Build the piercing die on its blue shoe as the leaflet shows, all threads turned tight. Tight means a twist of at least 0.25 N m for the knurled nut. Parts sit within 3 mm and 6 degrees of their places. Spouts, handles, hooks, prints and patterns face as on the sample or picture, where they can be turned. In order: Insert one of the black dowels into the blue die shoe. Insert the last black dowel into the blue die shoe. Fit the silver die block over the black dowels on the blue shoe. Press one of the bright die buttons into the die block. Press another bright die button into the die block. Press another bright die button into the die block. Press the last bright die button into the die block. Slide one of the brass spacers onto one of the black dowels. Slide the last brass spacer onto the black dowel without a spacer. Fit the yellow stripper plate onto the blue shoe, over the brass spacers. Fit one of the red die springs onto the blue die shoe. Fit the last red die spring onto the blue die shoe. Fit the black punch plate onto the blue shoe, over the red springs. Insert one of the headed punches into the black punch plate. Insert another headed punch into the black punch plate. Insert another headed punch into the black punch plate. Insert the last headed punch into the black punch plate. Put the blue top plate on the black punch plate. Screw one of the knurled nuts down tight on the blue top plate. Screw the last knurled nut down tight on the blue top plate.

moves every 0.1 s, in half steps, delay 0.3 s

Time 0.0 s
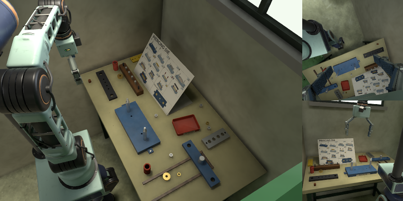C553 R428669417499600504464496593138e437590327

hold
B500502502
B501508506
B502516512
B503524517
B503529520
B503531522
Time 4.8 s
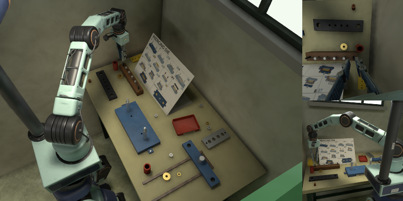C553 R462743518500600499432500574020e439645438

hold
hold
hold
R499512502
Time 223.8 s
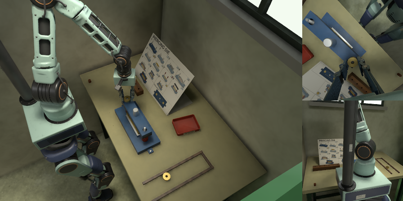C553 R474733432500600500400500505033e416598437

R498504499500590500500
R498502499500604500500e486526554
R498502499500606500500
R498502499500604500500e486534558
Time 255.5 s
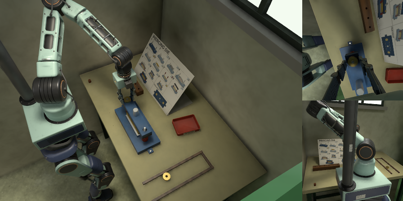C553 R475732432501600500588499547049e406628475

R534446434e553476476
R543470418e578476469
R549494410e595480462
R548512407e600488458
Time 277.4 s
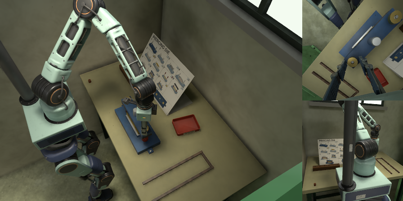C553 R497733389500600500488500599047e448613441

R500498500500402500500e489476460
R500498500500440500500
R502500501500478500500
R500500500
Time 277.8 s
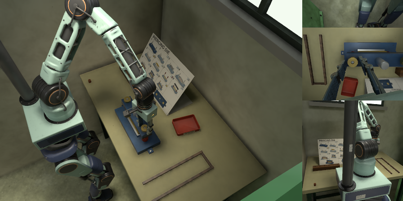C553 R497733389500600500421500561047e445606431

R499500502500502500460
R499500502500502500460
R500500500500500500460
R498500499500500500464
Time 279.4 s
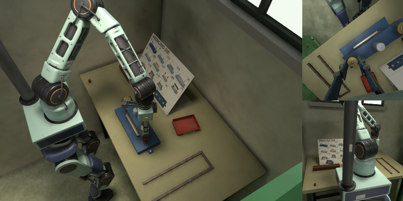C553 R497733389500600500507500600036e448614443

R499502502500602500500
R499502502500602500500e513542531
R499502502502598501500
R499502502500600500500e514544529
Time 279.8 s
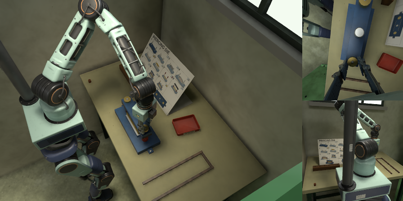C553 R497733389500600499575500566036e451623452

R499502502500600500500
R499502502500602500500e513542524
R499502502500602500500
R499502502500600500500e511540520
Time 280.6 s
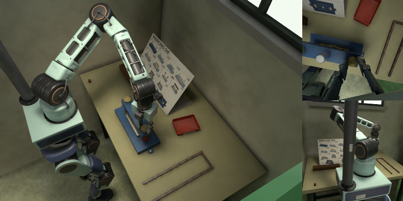C553 R497733389500600500569500428036e456640463

R500502500500600500500
R500502500500600500500e508536513
R500502500500602500500
R500502500500602500500e506532509
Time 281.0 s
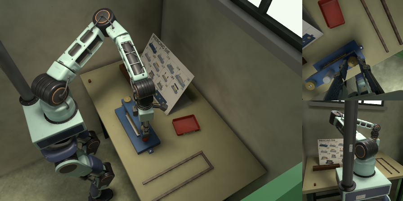C553 R497733389500600500501500400036e457648466

R500502500500594500500
R500502500500560500500
hold
hold
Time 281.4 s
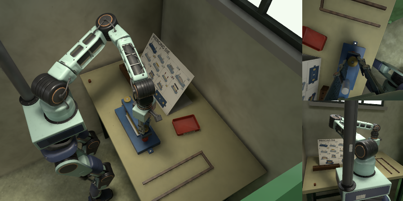C553 R497733389501600500432500426036e459654467

hold
R500502500500500500511
hold
hold
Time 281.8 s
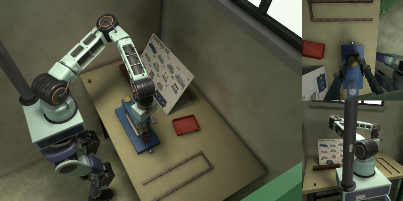C553 R497733389501600500426500433036e459655467

hold
R500498500500476500500
R500498500500436500500e497486498
R500500500500408500500
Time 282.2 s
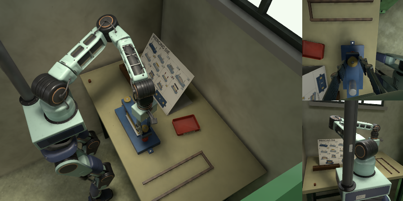C553 R497733389501600500426500433047e459655468

R500500500500398500500e495472494
R500500500500398500500
R500500500500396500500e493472493
R500500500500396500500
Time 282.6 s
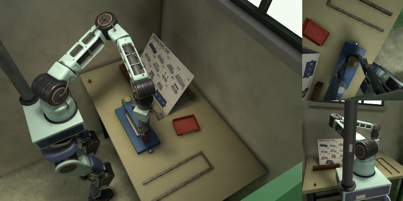C553 R497733389500600500477500403047e458650466

R500500500500396500500
R500500500500396500500e490462486
R500500500500398500500e492470487
R500500500500396500500
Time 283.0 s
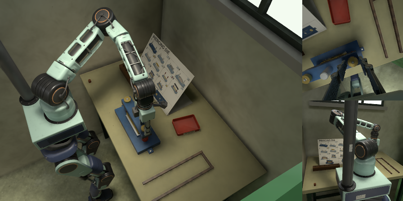C553 R497733389500600500554500416047e456642464

R500500500500398500500e491464481
R500498500500398500500
R500500500500398500500e489462478
R501500498500398500500
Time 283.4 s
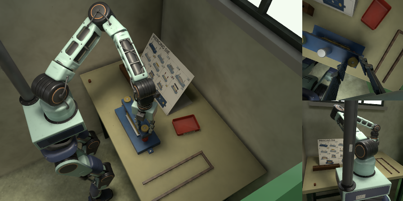C553 R497733389500600500598500479047e454634460

R500500500500398500500e490462473
R500498500500396500500
R498500499500398500500e489462468
R500500500500396500500
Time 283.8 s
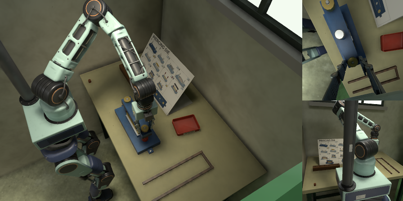C553 R497734389500600500584500554047e452626454

R500500500500398500500e488464465
R500498500500400500500
R500500500500398500500e489466460
R500500500500396500500
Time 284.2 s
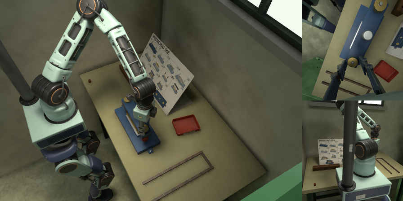C553 R497734389500600500521500598047e449617446

R500500500500396500500
R500500500500398500500e488472458
R500500500500398500500
R500500500500422500500
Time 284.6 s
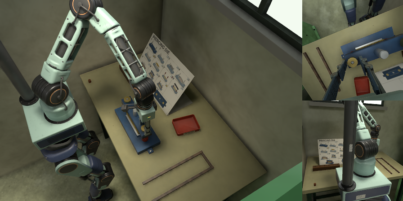C553 R497734389500600500446500584047e447609436

R500498500500464500500
hold
hold
R501500498500502500460
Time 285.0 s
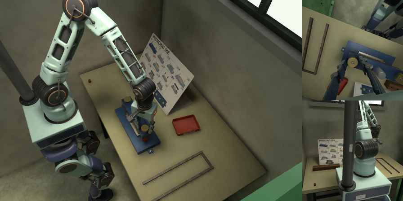C553 R497734389500600500409500542047e445605429

R501500498500502500460
R500500500500500500460
R500500500500500500461
hold
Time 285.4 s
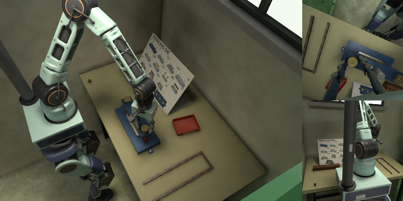C553 R497734389500600500410500543039e445605429

hold
R500500500500524500500e503508517
R500500500500564500500
R500500500500590500500e510524541
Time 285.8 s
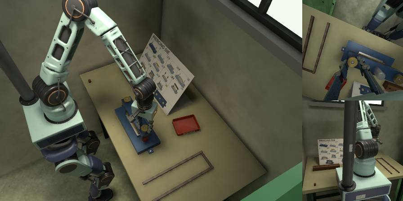C553 R497734389500600500410500543033e445605429

R500500500500600500500
R500500500500600500500e512532545
R498500499500600500500
R498500499500600500500
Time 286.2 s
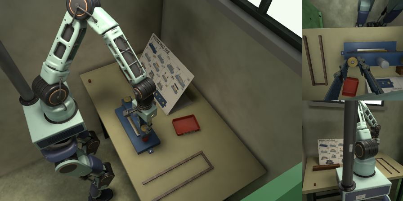C553 R497734389500600500450500587033e447610437

R500500500500600500500e513538544
R500500500500602500500
R500500500500600500500
R500500500500600500500e513540536
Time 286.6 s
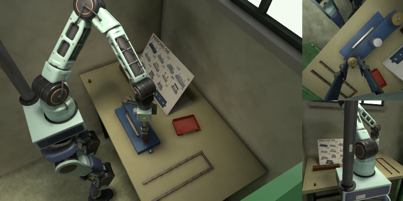C553 R497734389500600500524500597033e449618447

R500500500500598500500
R500500500500602500500e513542531
R500500500500602500500
R500500500500602500500e512542525
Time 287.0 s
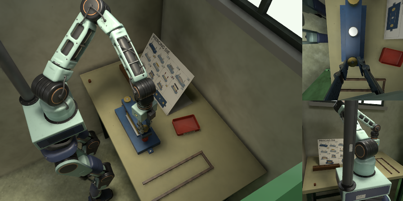C553 R497733389500600500584500554033e452626454

R500500500500600500500
R500500500500600500500e509538521
R500500500500600500500
R500500500500602500500e510538517
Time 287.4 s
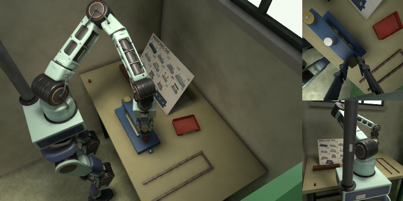C553 R497733389500600500598500479033e454635460

R500500500500600500500
R500500500500598500500e508534513
R500500500500602500500
R500500500500600500500e508534510
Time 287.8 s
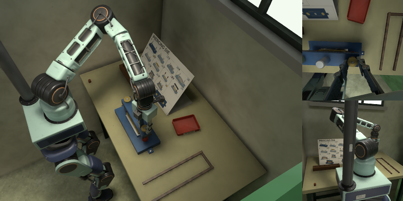C553 R497734389500600500557500418033e456643464

R500500500500600500500
R500500500500602500500e506532509
R500500500500598500500
R500500500500578500500
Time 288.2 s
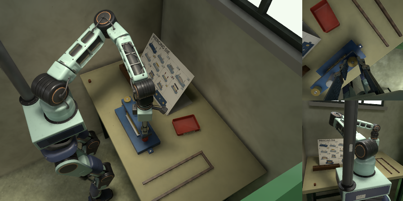C553 R497734389500600500482500402033e458650466

R500500500500538500500
hold
hold
R500500500500500500514
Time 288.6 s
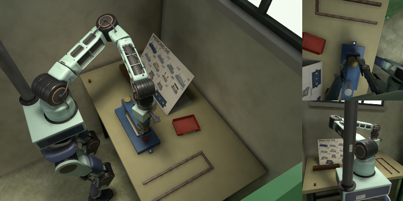C553 R497734389500600500435500424033e459654467

hold
hold
hold
R500500500500492500500e502504501
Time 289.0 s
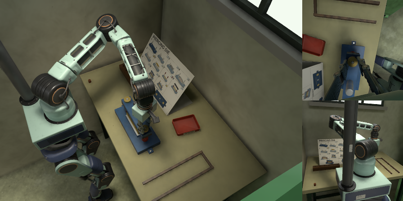C553 R497734389500600500434500425041e459654467

R500500500500456500500e498492499
R500500500500416500500e496478495
R498500499500396500500
R500500500500394500500e494470491
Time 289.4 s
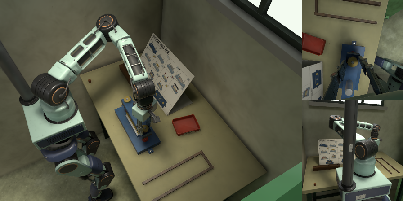C553 R497734389500600500446500416047e459654467

R500500500500392500500
R500500500500390500500e491466489
R500500500500392500500
R500500500500392500500e492464487
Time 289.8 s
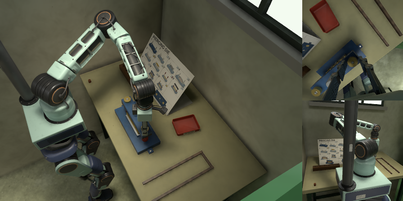C553 R497734389500600500523500403047e457646465

R500500500500392500500
R500500500500394500500e490464483
R500500500500392500500
R500498500500392500500e491462479
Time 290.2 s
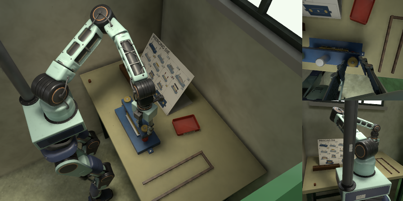C553 R497734389500600500587500451047e455638462

R500498500500392500500
R500500500500392500500e490460473
R500500500500394500500
R500500500500392500500e489460468
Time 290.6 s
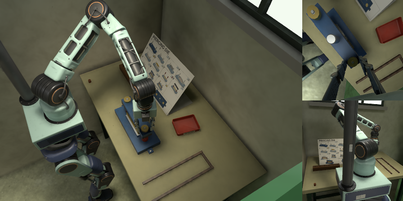C553 R497734389500600500595500531047e453629457

R500500500500394500500
R500500500500392500500e487460464
R500498500500390500500
R500500500500394500500e486464461
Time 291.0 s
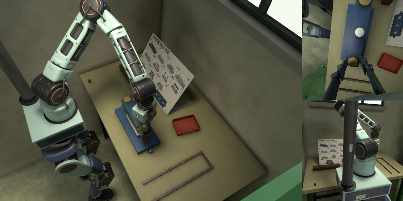C553 R497734389500600500543500590047e451620449

R500500500500394500500
R500500500500394500500
R500498500500394500500e488470458
R500500500500400500500
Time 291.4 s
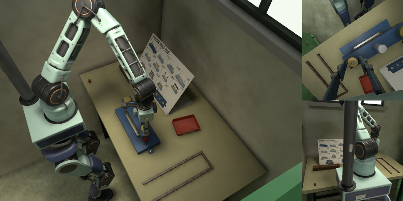C553 R497734389500600500462500593047e448612440

R500500500500438500500
hold
R500500500500498500500
R499500502500500500460
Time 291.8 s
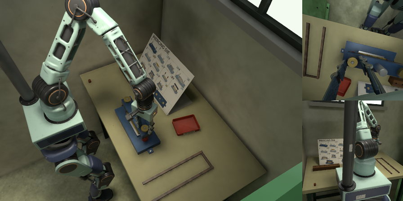C553 R497734389500600500413500549047e446606431

R500500500500500500460
R500500500500502500460
R500500500500502500460
R500500500500500500490
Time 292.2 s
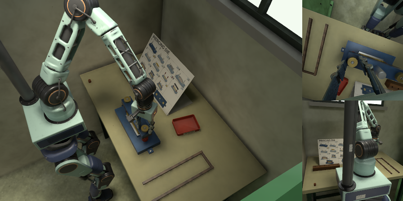C553 R497734389500600500412500547042e446606431

R500500500500500500490
R500500500500508500490
R500500500500544500500e504514525
R499500502500584500500
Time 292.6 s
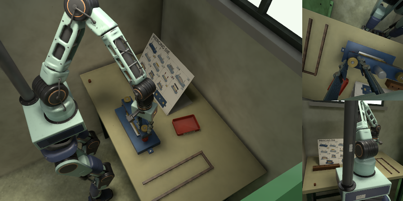C553 R497734389500600500412500548035e446606431

R500500500500602500500
R500500500500604500500e514534549
R500500500499604502500
R500500500499602502500
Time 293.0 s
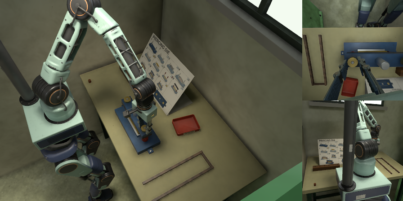C553 R497734389500600500448500585035e447610437

R500500500500606500500e513540544
R500500500500604500500
R500500500500602500500e513542536
R500500500500604500500
